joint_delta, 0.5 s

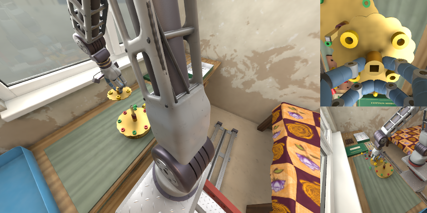R joints 10 15 116 -18 47 -3, 730 -137 273, 2 -24 -97, 100 10 0, 20, tips 18 -17 145, 18 19 146, -18 5 140, -18 -4 140. Torso joints 430. Base. Head -53 45. Camera 251 125 623, 43 -56 -71, -80 -60 0

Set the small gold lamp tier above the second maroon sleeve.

R502485532497484507485t500538475i500447459m500464472r500536472 B500500500
